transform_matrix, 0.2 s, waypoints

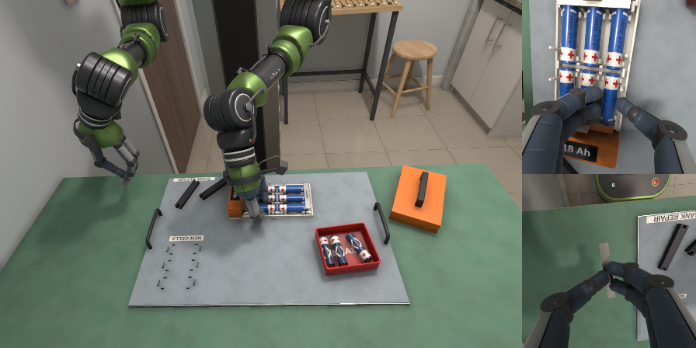R 414 -242 96, 0 9 -100, -1 100 9, 0, tips 0 -8 145, 12 6 146, -12 7 146. L 472 72 38, -16 18 -97, 99 2 -16, 16, tips 0 16 145, 12 -17 146, -12 -17 146. Base. Camera 923 120 574, -71 -6 -70, -3 100 -6
right matrix: -1.000 -0.008 -0.001 0.414 -0.008 0.996 0.087 -0.242 0.000 0.087 -0.996 0.096; gripper: 0.000; thumb: 0.000 -0.008 0.145; index: 0.012 0.006 0.146; middle: -0.012 0.007 0.146
left matrix: 0.006 0.987 -0.158 0.472 0.984 0.022 0.177 0.072 0.178 -0.157 -0.971 0.038; gripper: 0.016; thumb: 0.000 0.016 0.145; index: 0.012 -0.017 0.146; middle: -0.012 -0.017 0.146
base: 0.000 0.000 0.000

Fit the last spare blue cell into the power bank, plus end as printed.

right matrix: -1.000 -0.009 0.002 0.414 -0.008 0.996 0.083 -0.242 -0.003 0.083 -0.997 0.096; thumb: 0.000 0.000 0.142; index: 0.012 0.001 0.144; middle: -0.012 0.001 0.144
left matrix: 0.006 0.987 -0.159 0.472 0.984 0.022 0.177 0.073 0.179 -0.157 -0.971 0.044; gripper: 0.017; thumb: 0.000 0.018 0.145; index: 0.012 -0.016 0.146; middle: -0.012 -0.016 0.146
base: -0.001 -0.001 0.000
